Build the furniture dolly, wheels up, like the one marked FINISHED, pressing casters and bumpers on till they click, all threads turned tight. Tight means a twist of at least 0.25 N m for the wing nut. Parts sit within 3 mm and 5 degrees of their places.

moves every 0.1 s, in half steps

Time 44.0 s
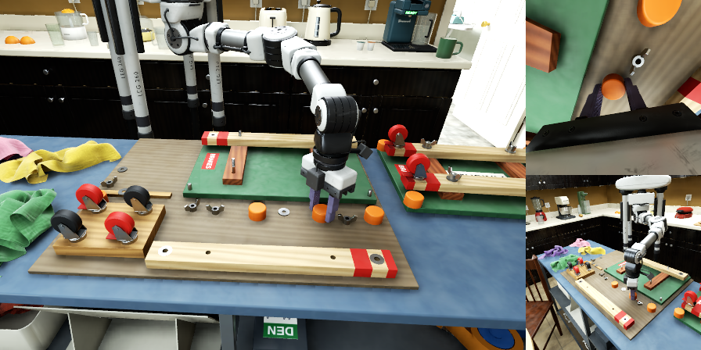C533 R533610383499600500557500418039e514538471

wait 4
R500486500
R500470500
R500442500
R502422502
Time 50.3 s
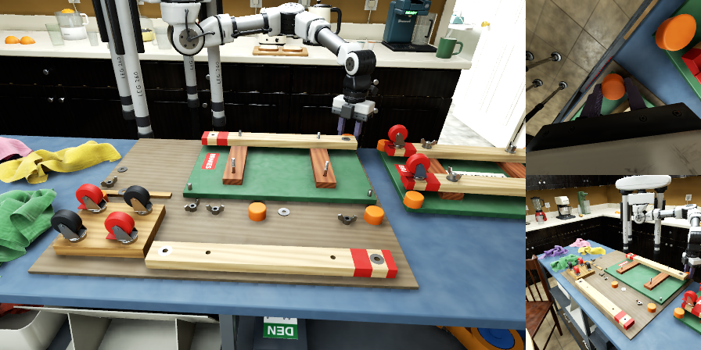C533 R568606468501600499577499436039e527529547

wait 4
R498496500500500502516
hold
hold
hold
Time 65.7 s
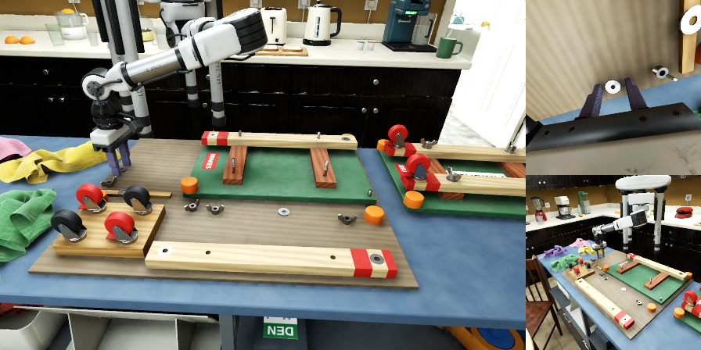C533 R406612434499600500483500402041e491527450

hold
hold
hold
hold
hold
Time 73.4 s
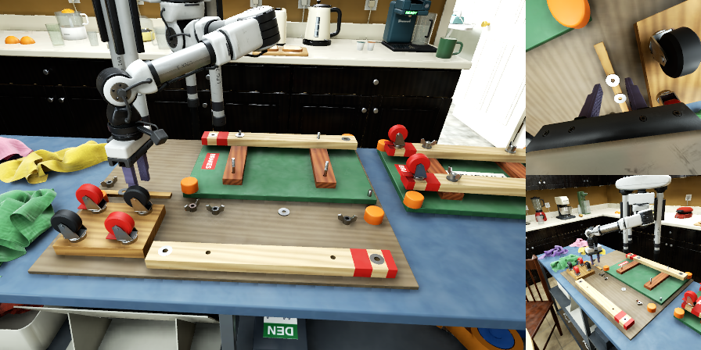C533 R428605403500600501483501402041e499526457

hold
hold
hold
R502510500
R502520502
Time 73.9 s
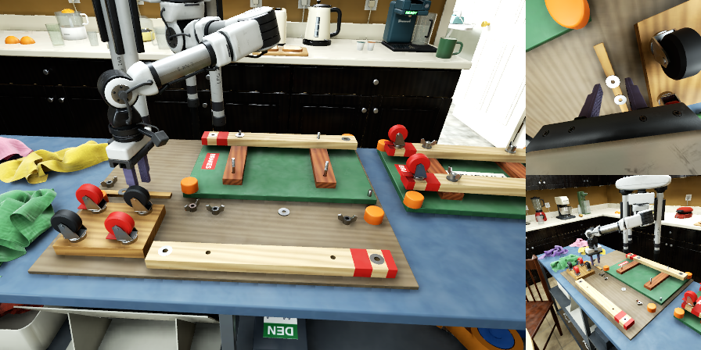C533 R429606403500600501483501402041e499526457

R502526502
R500522500
R500514500
hold
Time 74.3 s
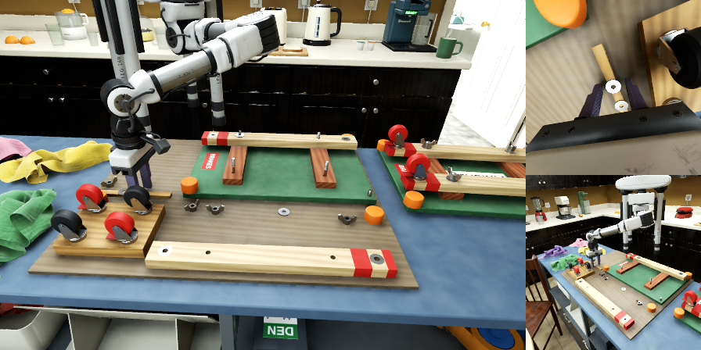C533 R429610404500600501483501402041e499528456

hold
R500500500500500500460
hold
hold
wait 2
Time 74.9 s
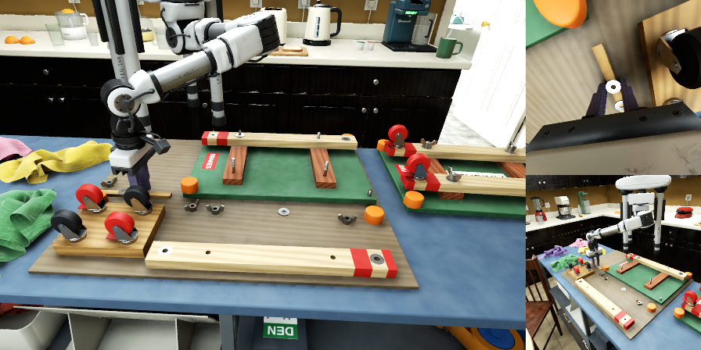C533 R429610404500600501483501402025e499528456

hold
hold
hold
R500486500
R502470500e503492505
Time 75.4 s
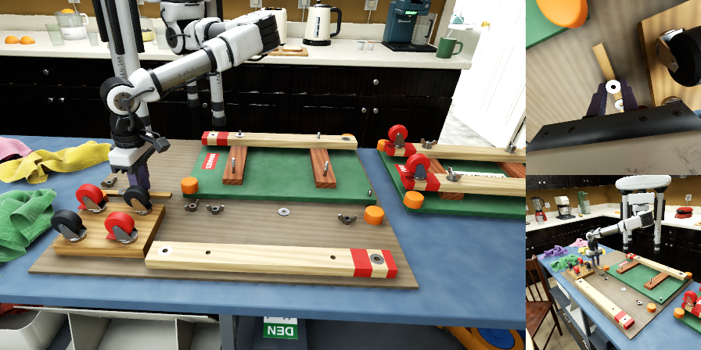C533 R429608404500600501483500402025e499528456

R512450504
R525436510
R549442522
R573462534
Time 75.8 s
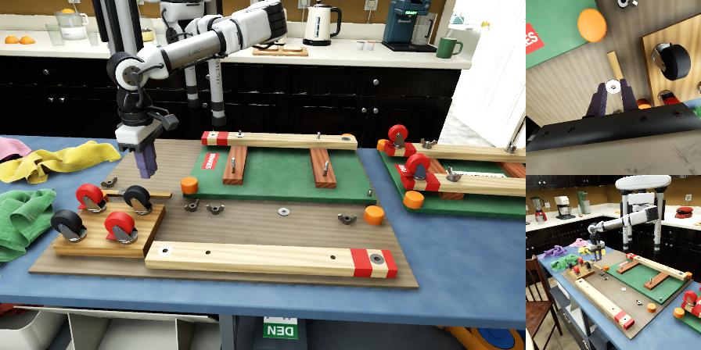C533 R436597407500600500482500402025e504522462

R589480541
R594490544
R596492544
R596492544
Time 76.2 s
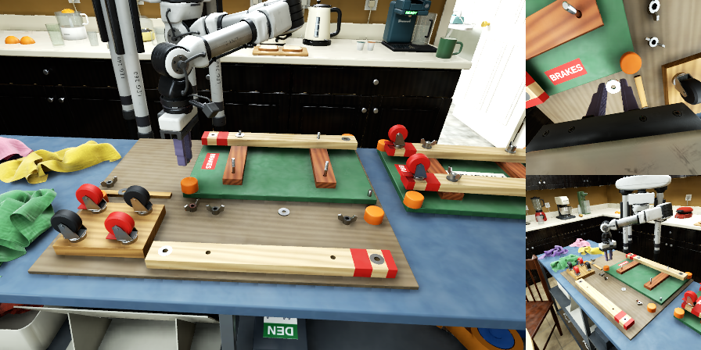C533 R456594416499600500482500402025e516519479

R596492544e544498588
R596492544e538500589
R596492544e532498590
R596492544e526498589
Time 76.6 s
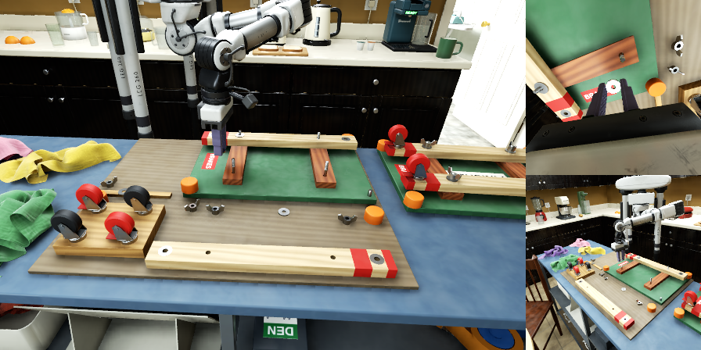C533 R474593424499600500482500402025e524519499

R596492544e520500586
R596492544e515500583
R596490544e511502583
R596490544
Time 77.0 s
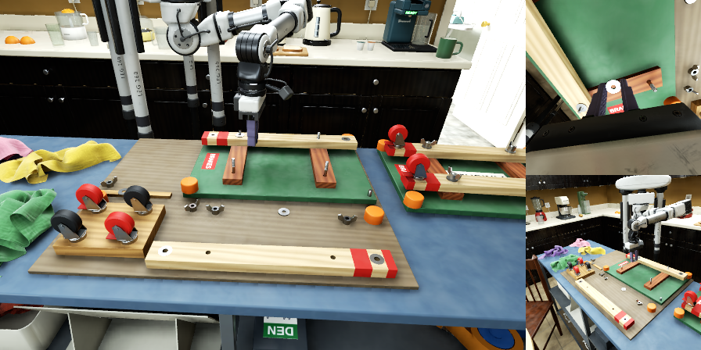C533 R497591435499600500482500402025e528519517

R596492544
R596492544500500498500
R596492544
R596492544
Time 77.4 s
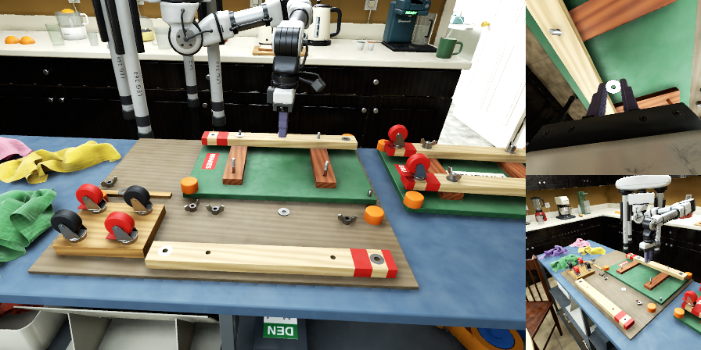C533 R518589444500600500482500402025e528519532

R596492544
R596492542
R589502541
R575516535
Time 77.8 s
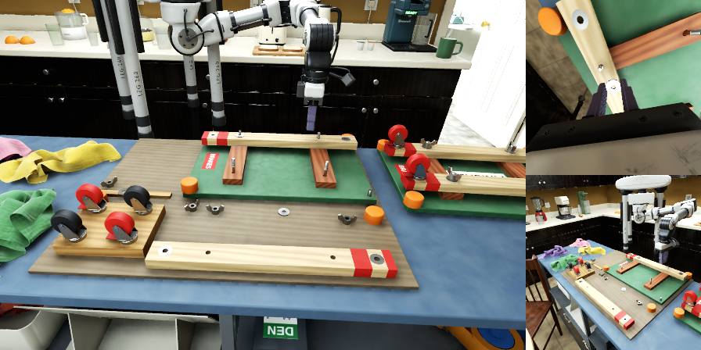C533 R535588452500600500482500402025e526520542

R551524523
R528526513
R511516506
hold
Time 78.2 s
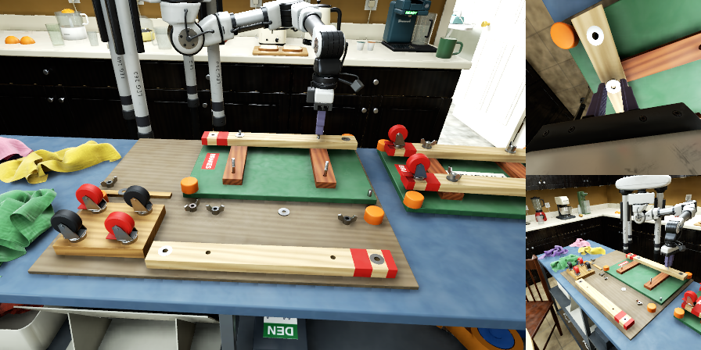C533 R543593455500600500482500402025e527523545

R500500500
hold
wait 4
R500500500500500502500
R500508500
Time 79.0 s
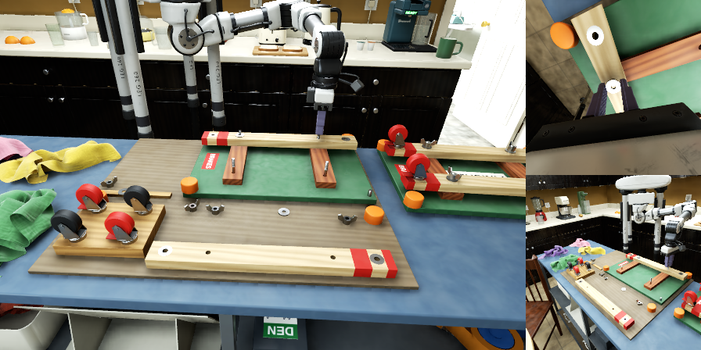C533 R543593455499600500482500402025e527523545

R500518500
R498524500
R498524500
R500514500
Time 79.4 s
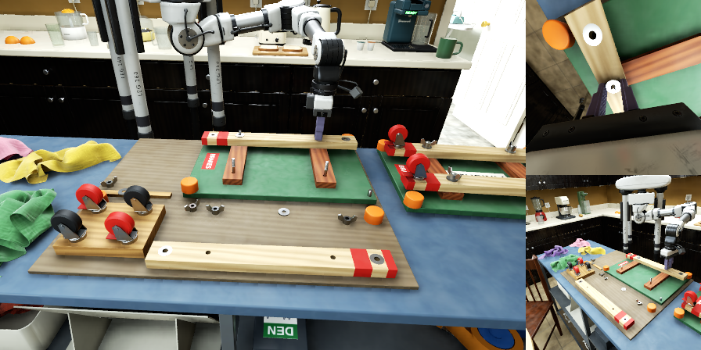C533 R542597455499600500482500402025e527525544

hold
R500500500
hold
R500500500500500500516
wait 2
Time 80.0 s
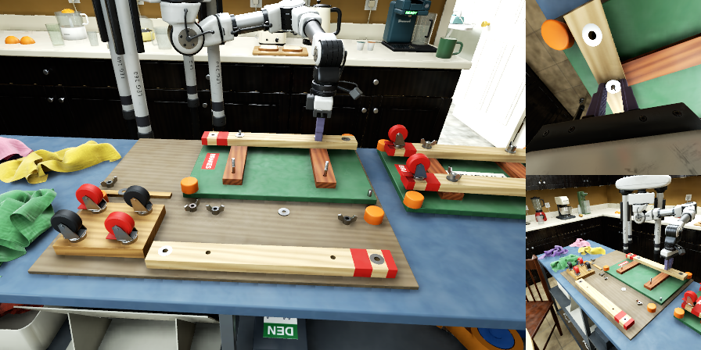C533 R542598455499600500482500402029e527526544

hold
hold
hold
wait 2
R500486500
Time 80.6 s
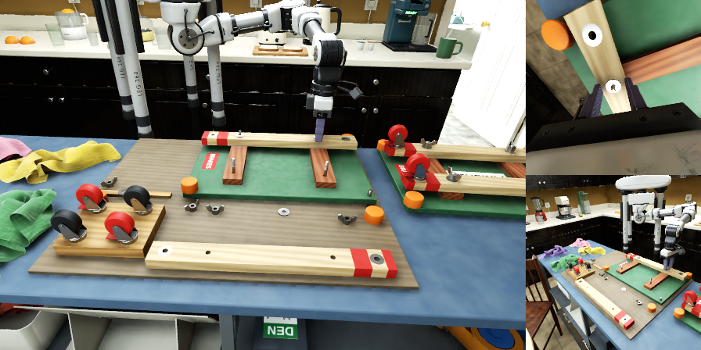C533 R542597455499600500482500402041e527526544

R498472498
R490454488e499486496
R478448476500502500500e500484486
R457460456500506500500e503482468
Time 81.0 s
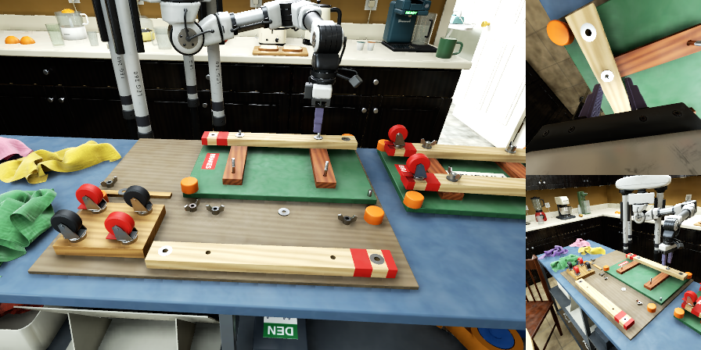C533 R540589453499600499482499402041e527523543

R439482439500508500495
R427496427500508500500
R424500423500508500500
R422500422500508500500
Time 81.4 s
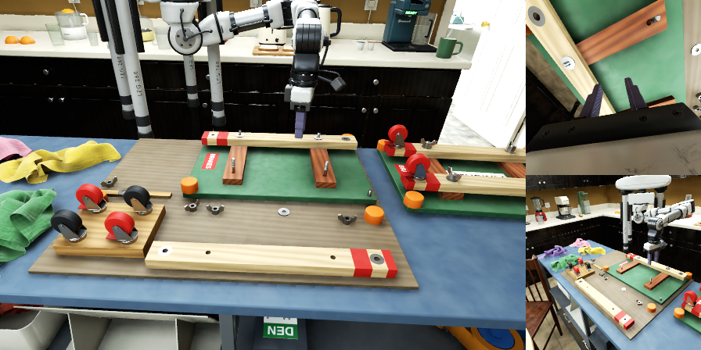C533 R524587437500600500475500403036e528520530

R420500422500508500500
R420500422500510502500
R420502420498510502500
R422502420498508500500
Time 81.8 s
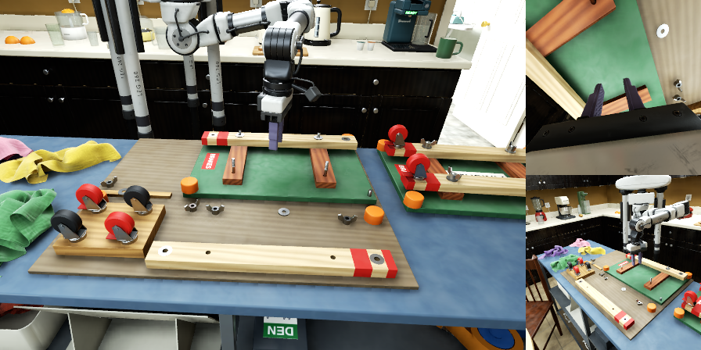C533 R507587420499600500469499405036e528520511

R422500420500508500500
R422500422500508500500
R421500424498508500500
R421500424500510500500
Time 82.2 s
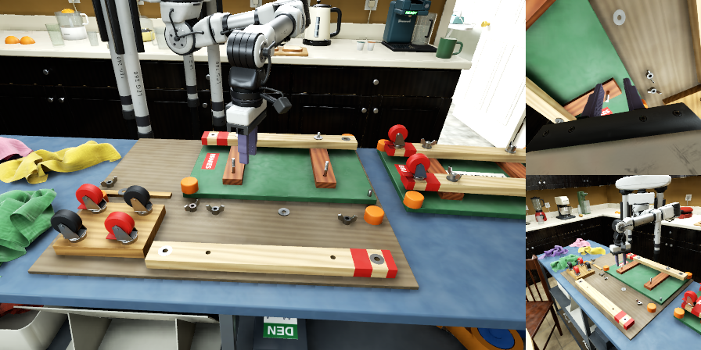C533 R490587404499600500463500407036e522520491

R424504423500510500500
R429512427500508500500
R437524437500506500500
R457548456500506502500
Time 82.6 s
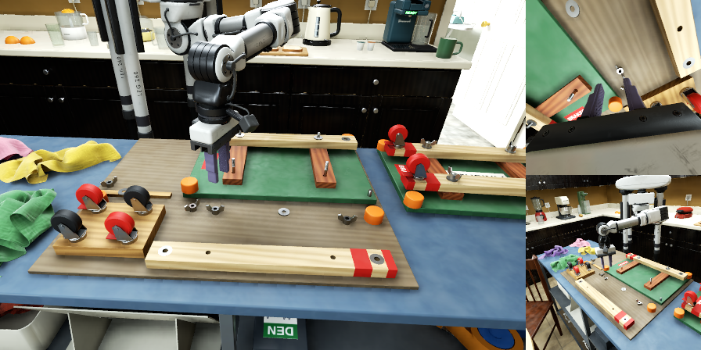C533 R477589390499600501458500409036e513523473

R476568476
R491562490
R498542498
R500520500
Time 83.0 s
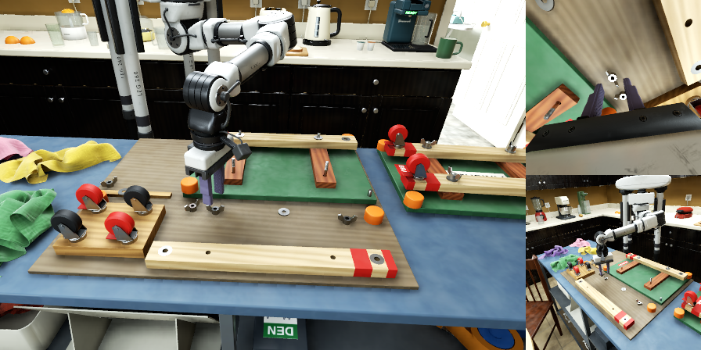C533 R473601387498600501457500410036e511529469

hold
hold
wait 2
R502508502498500498500
R502518502
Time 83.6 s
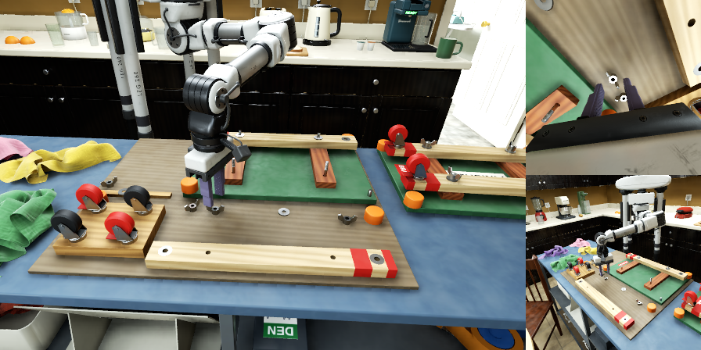C533 R474603388499600500457500410036e512530469

R502534502500500498500e502522500
R500544500
R500540500
R500524500
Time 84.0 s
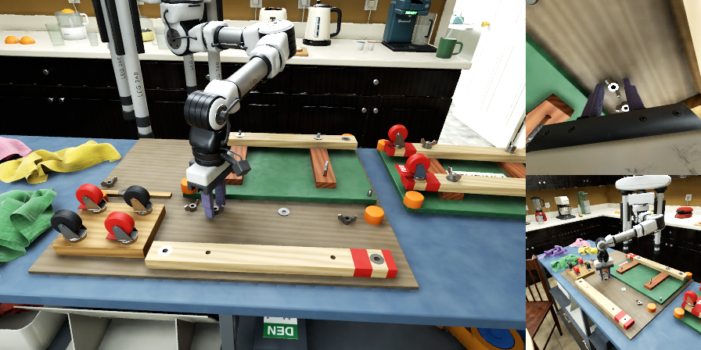C533 R474611388500600500457500410036e511534468

hold
hold
R500500500
R500500500500500500464
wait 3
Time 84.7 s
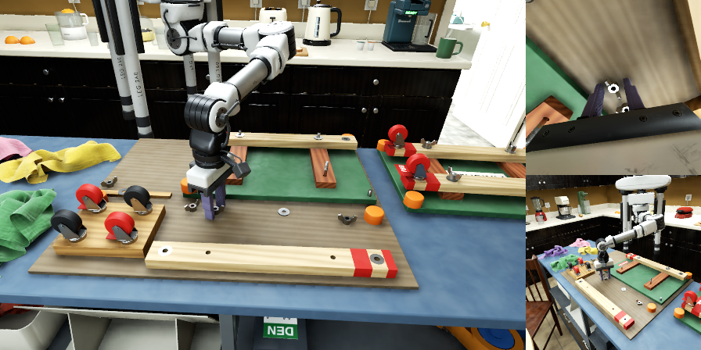C533 R474612388500600500457500410033e511535468

hold
hold
hold
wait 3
R500486500
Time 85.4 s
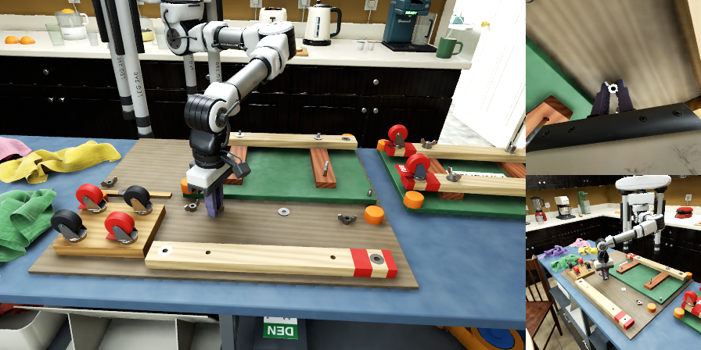C533 R474612388500600500457500410015e511535468

R502470502
R514446512500502500500
R528434527
R547442548500504500500
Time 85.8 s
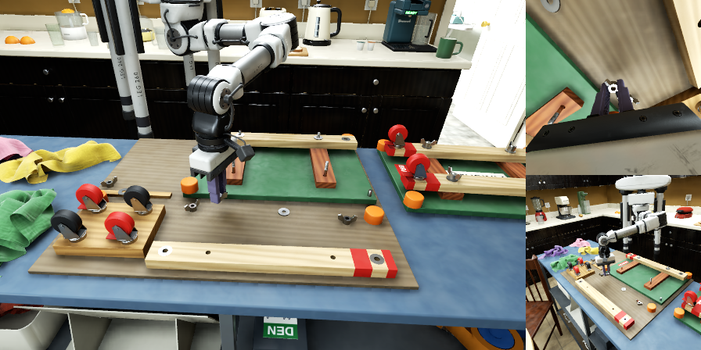C533 R477602390500600500456500410015e514529472

R563462563500508500500
R575476573502508500500
R579482576502508500500
R578486578502508500500
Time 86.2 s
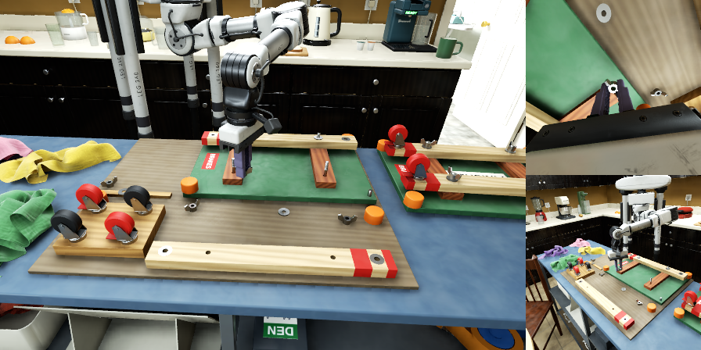C533 R491595405500600500451500413015e522524490

R576486577500510500500
R576484577500510500500
R576484577500510500500
R576486577500508500500e515502592
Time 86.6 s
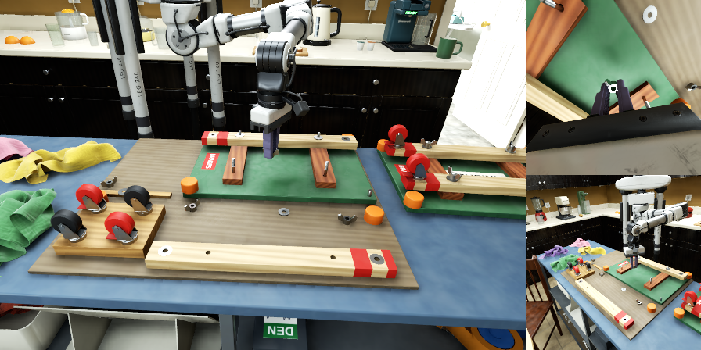C533 R508592421500600499445500416015e528522510

R577488575500506500500
R579486576500508500500
R581484576502508498500
R578484578502508498500
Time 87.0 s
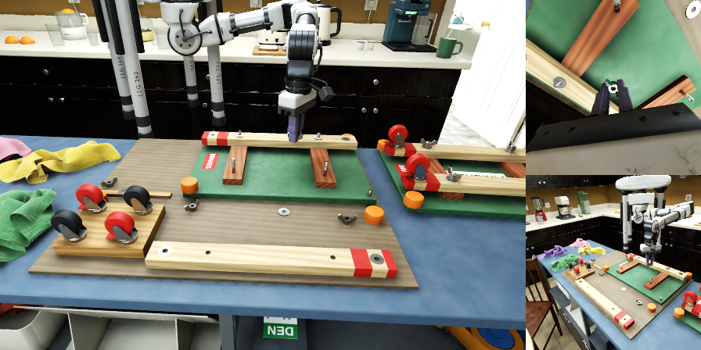C533 R525589438500600499440500420015e529522529

R576488577500508500500
R571498573500508500500
R561512563500506500500
R542522541502504500500
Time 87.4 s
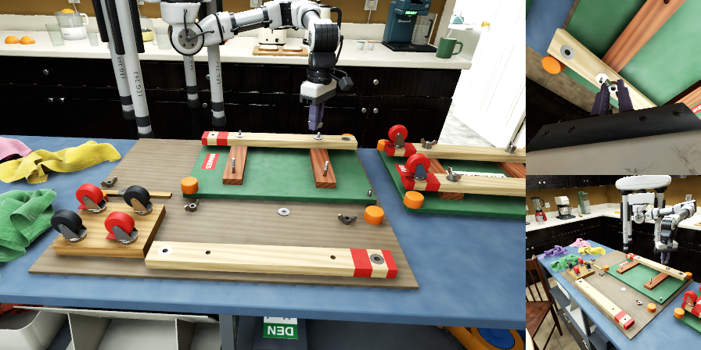C533 R539589453500600499436499423015e527523543

R525522522
R511514508500502500500
hold
hold
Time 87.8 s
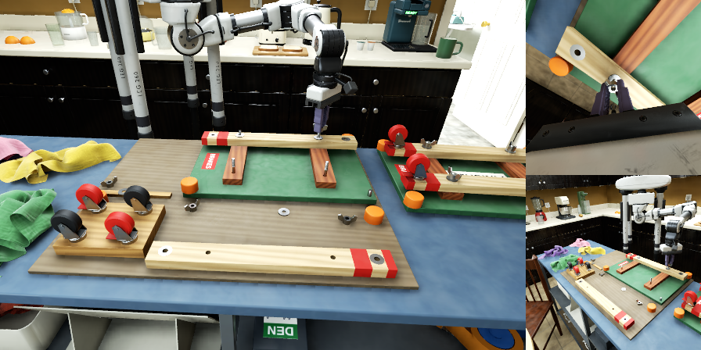C533 R543592456500600499435499424015e527524545

hold
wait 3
R498502498
hold
R498508500
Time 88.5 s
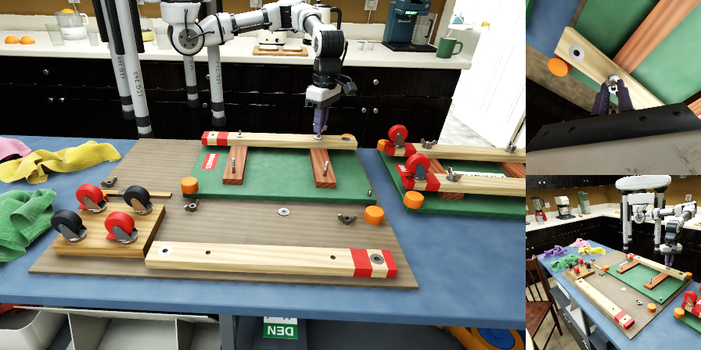C533 R542592455500600499435499424015e527524545

R500512500
R500516500
R500516500
R500510500
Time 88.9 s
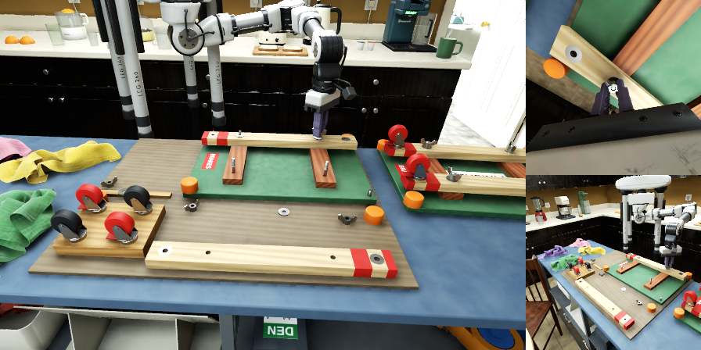C533 R542595456500600499435500424015e527526545

hold
hold
R500502498498510500500
R500502498498524500500
R500502498500546500500
